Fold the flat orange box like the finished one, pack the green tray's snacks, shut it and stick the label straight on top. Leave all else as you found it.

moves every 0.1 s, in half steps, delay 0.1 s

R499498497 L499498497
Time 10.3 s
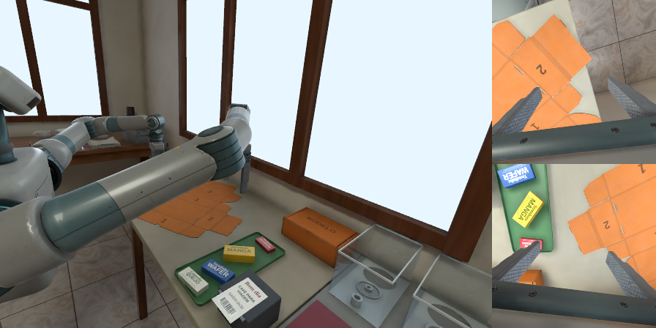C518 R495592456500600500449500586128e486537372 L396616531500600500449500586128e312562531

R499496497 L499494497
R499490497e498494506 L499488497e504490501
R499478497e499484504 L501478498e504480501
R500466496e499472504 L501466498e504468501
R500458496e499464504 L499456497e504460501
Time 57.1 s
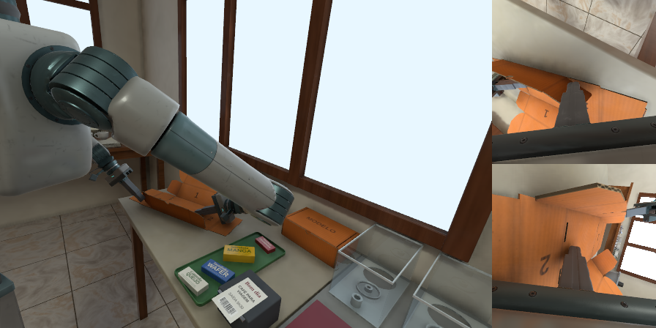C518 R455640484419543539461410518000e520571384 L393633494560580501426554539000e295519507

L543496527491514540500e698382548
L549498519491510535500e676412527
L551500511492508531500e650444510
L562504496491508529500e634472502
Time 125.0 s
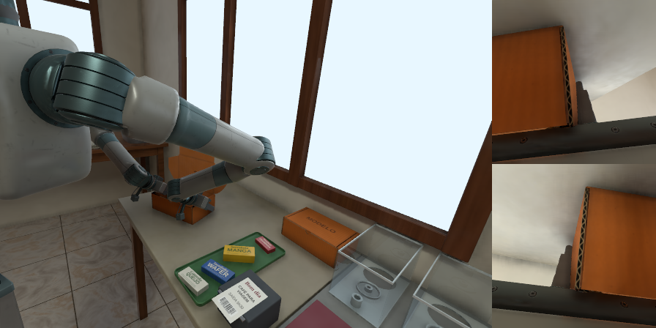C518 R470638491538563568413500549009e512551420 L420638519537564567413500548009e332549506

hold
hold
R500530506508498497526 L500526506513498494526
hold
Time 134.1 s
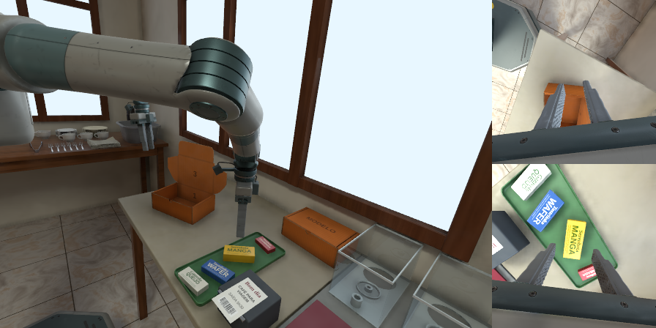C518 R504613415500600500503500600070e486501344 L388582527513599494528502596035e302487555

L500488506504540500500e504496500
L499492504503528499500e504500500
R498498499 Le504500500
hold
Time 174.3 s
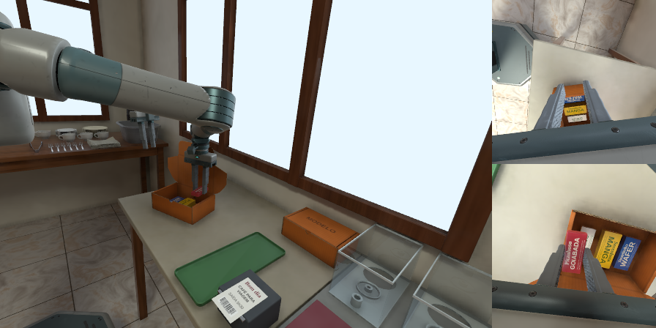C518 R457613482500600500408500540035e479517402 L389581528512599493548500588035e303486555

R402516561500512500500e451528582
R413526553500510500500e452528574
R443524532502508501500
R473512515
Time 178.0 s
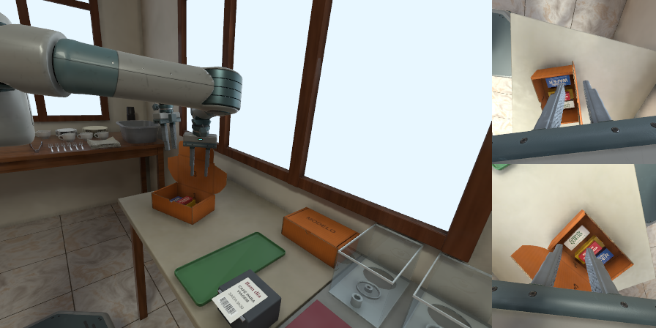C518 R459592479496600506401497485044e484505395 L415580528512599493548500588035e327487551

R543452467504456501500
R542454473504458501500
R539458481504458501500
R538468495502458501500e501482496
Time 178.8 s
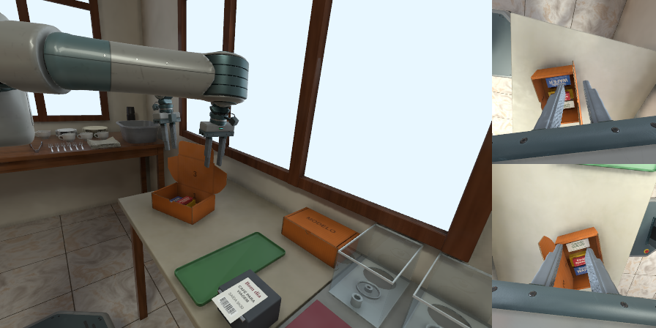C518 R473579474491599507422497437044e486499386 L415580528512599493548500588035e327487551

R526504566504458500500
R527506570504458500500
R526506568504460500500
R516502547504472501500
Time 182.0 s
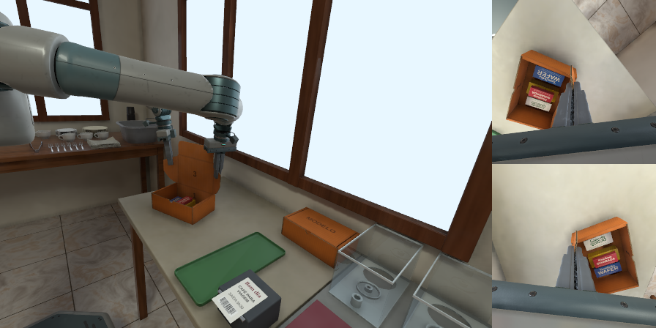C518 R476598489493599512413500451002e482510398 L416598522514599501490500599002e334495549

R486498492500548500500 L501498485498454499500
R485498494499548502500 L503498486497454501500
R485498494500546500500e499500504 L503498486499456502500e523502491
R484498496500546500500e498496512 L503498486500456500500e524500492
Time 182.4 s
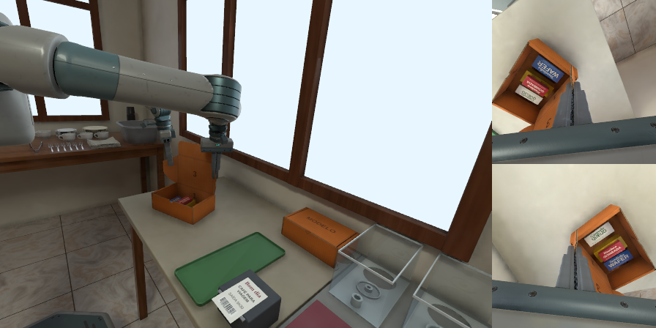C518 R473598488497599513402500478002e483510397 L417598520513599505464500593002e337496548

R484496498500548500500 L503496486500454500500
R484496498500548500500 L505496487500454500500
R485496501500548500500 L506496490500454500500
R485498501500548500500 L508498490500456500500
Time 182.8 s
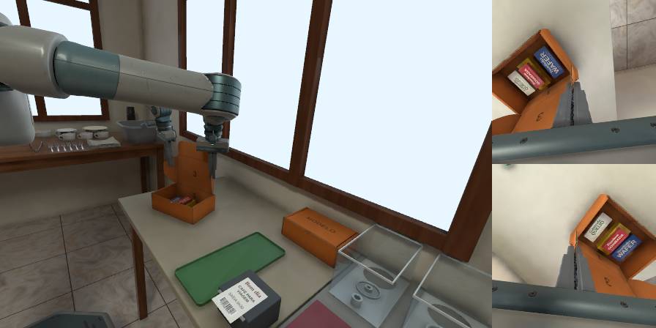C518 R471598488501599513400500506002e483509397 L418598517511599508440500580002e340496546

R485498501500548500500 L508498490500456500500
R485498501501548498500 L507498488500456500500e528502487
R483498500503546499500 L505498487503456497500e528500487
R484500498508544497500 L504500484507458494500e528502487
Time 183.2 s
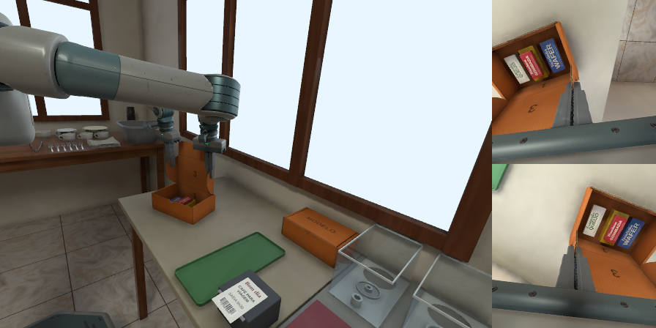C518 R469598488505599513406500534002e482509399 L420598516508599511421500561002e344497544

R483506487519532490500 L495506479517470489500e527506487
R483512476529516485500 L487512472528484483500
R482516468538506480500e516526429 L482516468538494480500
R481520465540502479500 L481518467540498479500
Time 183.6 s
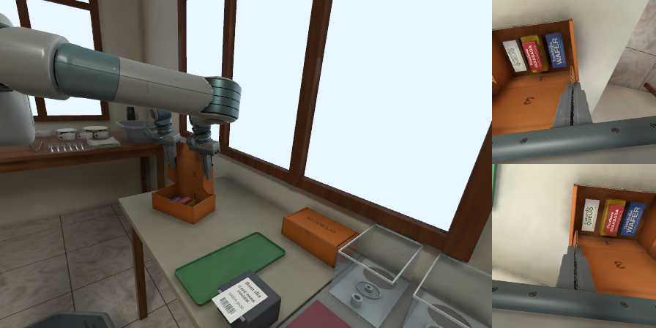C518 R466599487512597521415500553002e483511395 L420599513511597521411501545002e349497542

R482522468540502479500 L482522469540498479500
R484526470538500478500 L481526471538498478500
R485528473538500478500 L482528474538500478500
R485528473538500478500 L483530476541500477500e550582453
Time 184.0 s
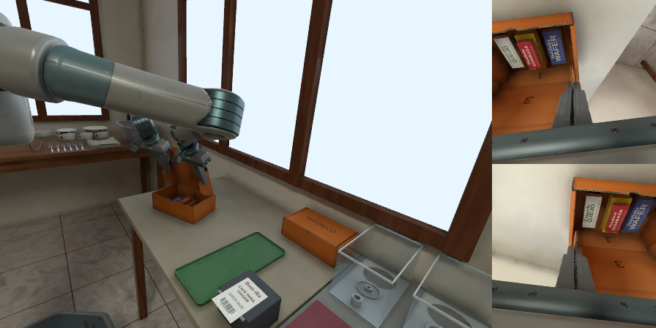C518 R463603482525587543415498553002e485519381 L417603507523587544410502544002e357502537

R486530475540500479500 L485532477541500477500e542598452
R487532478538500478500 L485532477541498477500e538606446
R488532480538500478500 L486534480541498477500
R489534483538502478500e464584448 L487536482541500477500e526608437
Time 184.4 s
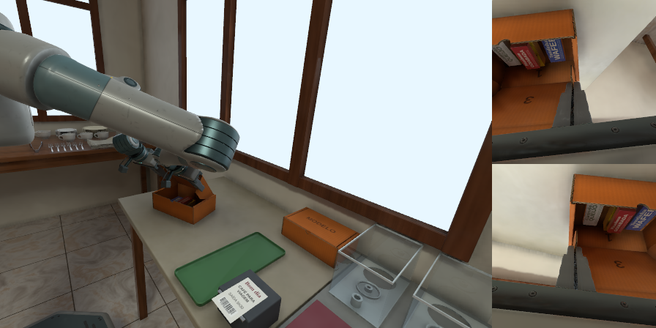C518 R461608478535569563415497552002e482534369 L415608504534570563411503545002e365517528

R491536484540502479500e460584453 L489538485541500477500e513614439
R490534488538500480500 L488536487538500478500
R491522490525500486500 L490524492527500485500
L493512495
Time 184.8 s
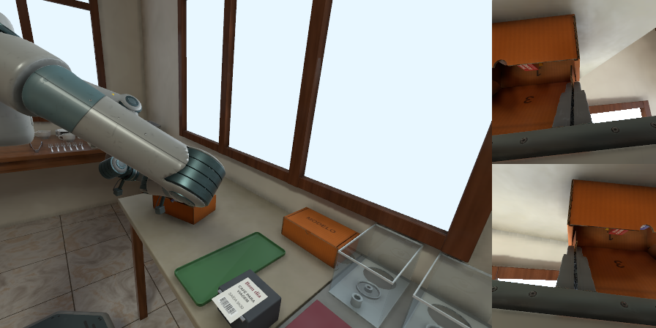C518 R459615475543547577414495551002e475549360 L413614501542548577411504546002e368536517

R496500499503500499500
R497498501500500500500
R497498501
hold
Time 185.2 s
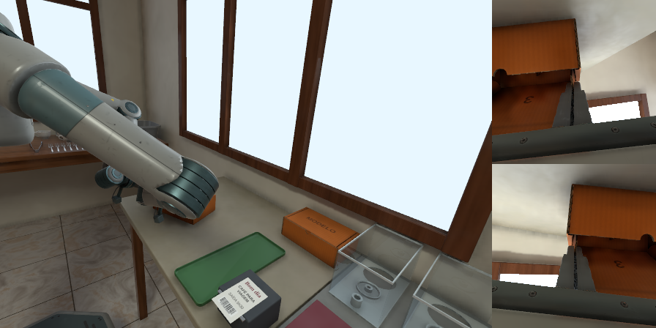C518 R459616474545541579414496551002e473553358 L413616500543542580411504546002e369540515

hold
hold
R497498501
R495498502
hold
hold
L498500499501500498500
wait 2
R496498500498500499540
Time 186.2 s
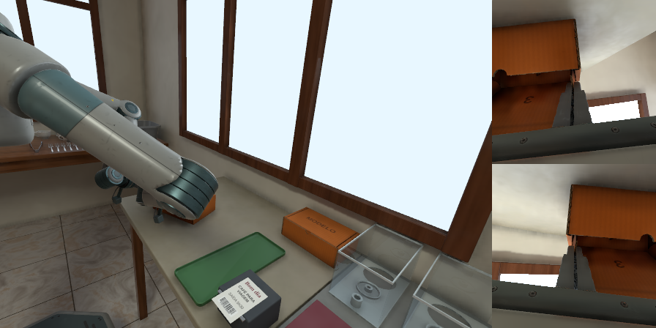C518 R459616475545541579414495551002e472553358 L413616500543542580411504546002e369540514

R496496500498500499540
R496496500498500499540
R498498499500500500540
R498498499500500500540
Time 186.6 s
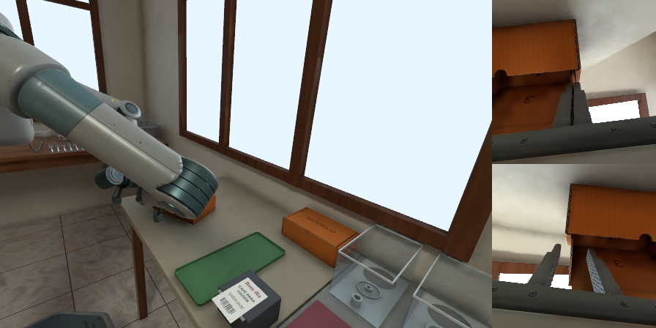C518 R458616475545541579414496551064e472553358 L413616500543541580411504546002e369540514

R498498499500500500540
R498498499500500500538
hold
hold
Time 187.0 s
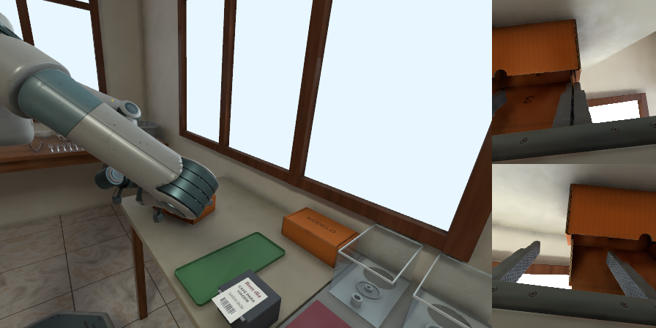C518 R459616475545541579414496551128e472553358 L413616500543541580411504546002e369540514

hold
R490492481501500498500
R473480447504498495500e499496459
R476468422500492494500
R497464418493482495500
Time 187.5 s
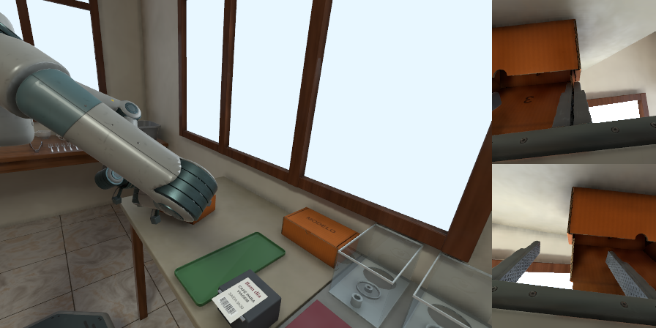C518 R456614470545540580414496550128e472553355 L413616500543541580411504546002e369540514

R529464430482474495500
R550468442476470495500e539384421
R557468451474468496500e535378432
R555466457473466498500e528376442
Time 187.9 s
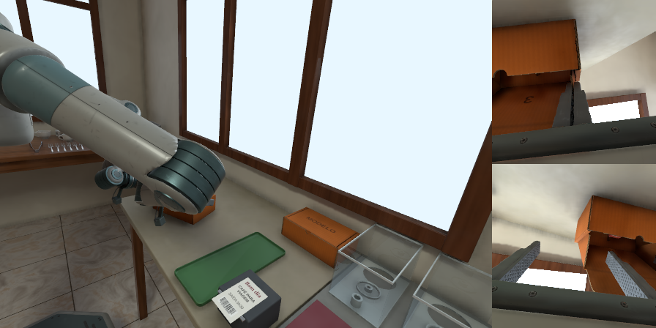C518 R461609458534547581407503537128e477540341 L413616500543541580411504546002e369540514

R545466466470466499500
R533464476470466499500
R519462490471468497500
R509460499471468497500e523400524
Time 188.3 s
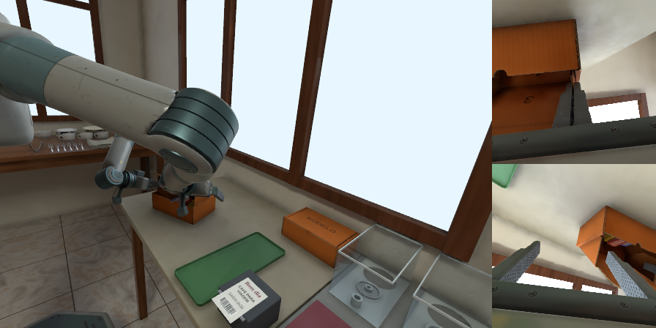C518 R469603452518561577402509516128e481519333 L413616500543541580411504546002e369540514

R500458506471468497500e523400541
R495458509470466499500e525390559
R491458512470466499500e520374583
R491458512471466497500e514358604
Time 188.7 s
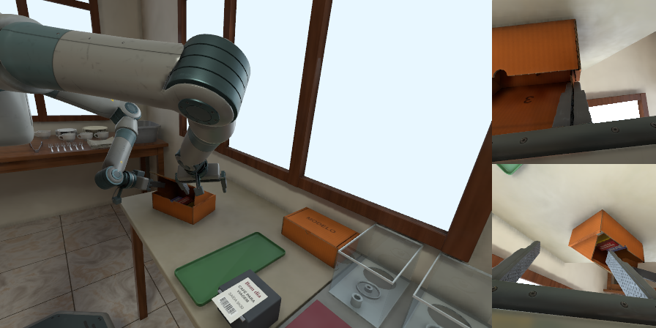C518 R469596453502574567401510491128e486496341 L413616500543541580411504546002e369540514

R496460511472470496500e505366605
R499462508474474496500e498396585
R498468506477478498500e494428560
R493468506477476498500e493442553
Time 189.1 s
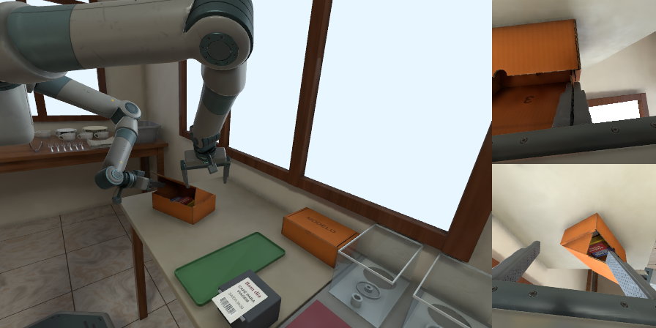C518 R469590454494583556404510475128e486480352 L413616500543541580411504546002e369540514

R493468508477474498500e492448555
R487464512475470499500e494464555
R481466516472468500500e498484551
R471468519470466499500e501504554
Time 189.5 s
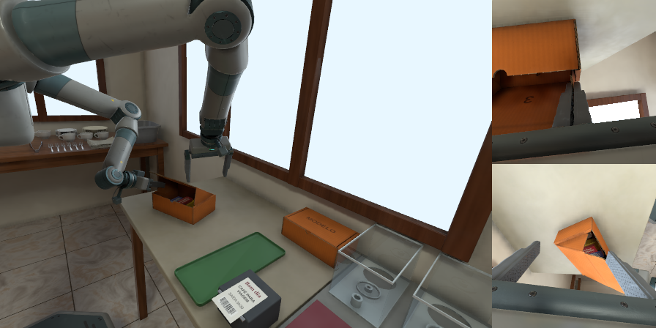C518 R469584456487590542409506459128e485471361 L413616500543541580411504546002e369540514

R464476522470466499500e502514563
R454484530471466497500e501524582
R443496538471466497500e499536598
R432504544471468497500e495546609
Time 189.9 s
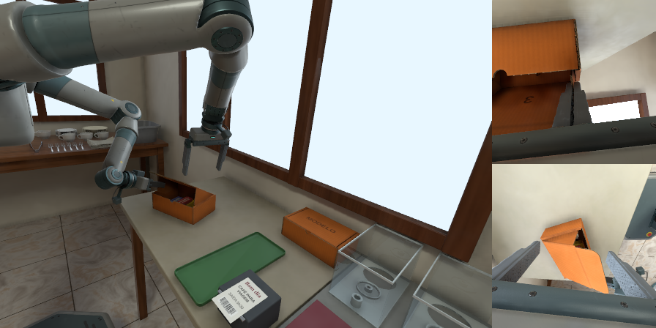C518 R463581461481596522419498441128e485472371 L413616500543541580411504546002e369540514

R426510549473468498500e485542623
R423514550473468498500
R422512552473466498500
R422512552471466497500
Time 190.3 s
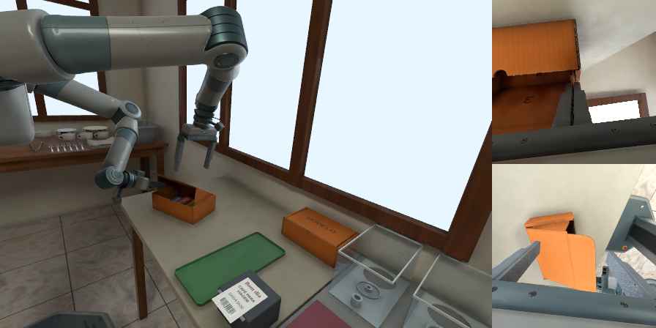C518 R451583469480598501433487427128e483478391 L413616500543541580411504546002e369540514

R424512552471468497500
R426522547474468496500e433524637
R431544536477472498500
R438568517482476497500
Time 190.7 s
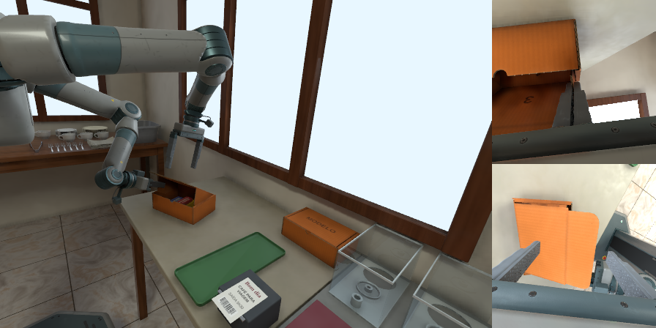C518 R437587479483596479450473418128e471483421 L413616500543541580411504546002e369540514

R455590495488486498500
R470590482e482560531
R487562482
hold
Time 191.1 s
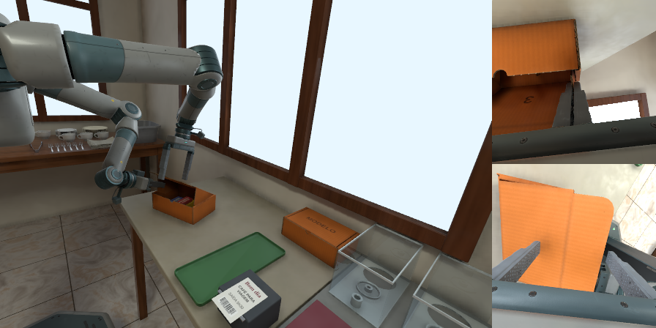C518 R431601478486595472455469417128e467491429 L413616500544541580411504546002e369540514

hold
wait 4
R499500497
hold
hold
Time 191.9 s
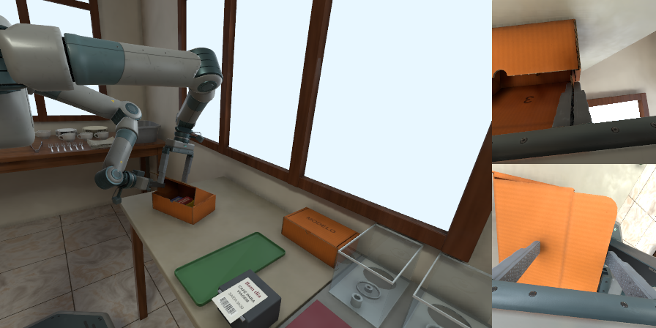C518 R431603477486595473454469417128e467493429 L413616500544541580411504546002e369541514

hold
L497498501500500500528
Le504494500
L496498499
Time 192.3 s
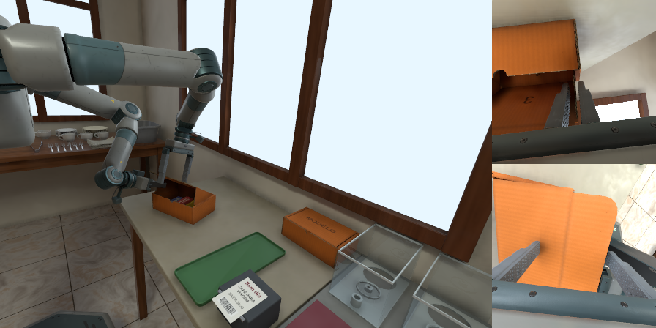C518 R431603477486595473454469417128e467493429 L413616500544541580411504546029e369541515

hold
L498498495e506494496
L491494479501500498500e551460462
R499498497 L480486458503500499500e593432418
